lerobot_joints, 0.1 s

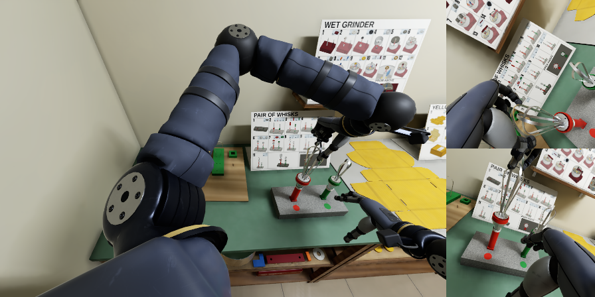R joints 61 21 -74 94 -117 43 -159, 522 111 189, -8 36 -93, 62 75 23, 96, tips 15 -12 123, 21 106 124, 4 106 125, -13 107 122, -28 104 102. L joints 121 37 -121 103 78 -96 99, 540 272 329, -18 19 -97, -71 -71 0, 38, tips 15 -11 124, 16 -82 125, 6 -45 63, -10 -43 56, -22 -42 51. Torso joints 741. Base. Head 61 42. Camera 90 74 680, 36 65 -67, 88 -48 0
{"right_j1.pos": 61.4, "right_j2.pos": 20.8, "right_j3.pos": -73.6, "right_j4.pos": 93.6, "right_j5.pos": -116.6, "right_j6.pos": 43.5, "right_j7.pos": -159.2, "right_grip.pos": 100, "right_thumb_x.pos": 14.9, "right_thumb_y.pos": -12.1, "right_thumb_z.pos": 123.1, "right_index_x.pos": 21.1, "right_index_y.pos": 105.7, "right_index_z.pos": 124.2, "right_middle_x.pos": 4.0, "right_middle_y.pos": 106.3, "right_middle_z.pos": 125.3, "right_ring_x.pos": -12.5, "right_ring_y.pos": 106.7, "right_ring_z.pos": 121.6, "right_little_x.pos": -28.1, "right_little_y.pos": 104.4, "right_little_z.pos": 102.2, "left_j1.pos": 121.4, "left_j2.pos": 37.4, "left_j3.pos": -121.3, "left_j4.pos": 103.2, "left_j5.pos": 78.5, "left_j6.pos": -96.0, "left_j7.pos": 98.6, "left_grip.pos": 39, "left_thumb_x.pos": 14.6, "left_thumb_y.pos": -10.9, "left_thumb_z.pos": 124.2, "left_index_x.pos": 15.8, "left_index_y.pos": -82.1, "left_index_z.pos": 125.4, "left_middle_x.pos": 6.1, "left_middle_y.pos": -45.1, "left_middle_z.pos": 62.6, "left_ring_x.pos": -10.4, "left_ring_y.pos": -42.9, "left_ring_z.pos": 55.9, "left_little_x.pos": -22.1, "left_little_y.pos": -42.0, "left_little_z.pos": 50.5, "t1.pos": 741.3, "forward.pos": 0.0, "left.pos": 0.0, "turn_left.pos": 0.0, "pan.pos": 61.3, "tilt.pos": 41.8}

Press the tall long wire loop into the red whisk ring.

{"right_j1.pos": 61.4, "right_j2.pos": 20.8, "right_j3.pos": -73.6, "right_j4.pos": 93.6, "right_j5.pos": -116.5, "right_j6.pos": 43.5, "right_j7.pos": -159.2, "right_grip.pos": 100, "right_thumb_x.pos": 14.9, "right_thumb_y.pos": -12.0, "right_thumb_z.pos": 123.1, "right_index_x.pos": 21.1, "right_index_y.pos": 105.6, "right_index_z.pos": 124.3, "right_middle_x.pos": 3.9, "right_middle_y.pos": 106.3, "right_middle_z.pos": 125.3, "right_ring_x.pos": -12.6, "right_ring_y.pos": 106.7, "right_ring_z.pos": 121.6, "right_little_x.pos": -28.2, "right_little_y.pos": 104.3, "right_little_z.pos": 102.2, "left_j1.pos": 120.5, "left_j2.pos": 37.4, "left_j3.pos": -121.5, "left_j4.pos": 103.4, "left_j5.pos": 77.7, "left_j6.pos": -95.5, "left_j7.pos": 99.3, "left_grip.pos": 23, "left_thumb_x.pos": 15.5, "left_thumb_y.pos": -22.9, "left_thumb_z.pos": 123.3, "left_index_x.pos": 16.7, "left_index_y.pos": -69.1, "left_index_z.pos": 124.3, "left_middle_x.pos": 6.1, "left_middle_y.pos": -44.3, "left_middle_z.pos": 63.3, "left_ring_x.pos": -10.7, "left_ring_y.pos": -43.2, "left_ring_z.pos": 55.9, "left_little_x.pos": -21.6, "left_little_y.pos": -41.5, "left_little_z.pos": 50.9, "t1.pos": 741.3, "forward.pos": 0.0, "left.pos": 0.0, "turn_left.pos": 0.0, "pan.pos": 61.2, "tilt.pos": 41.8}
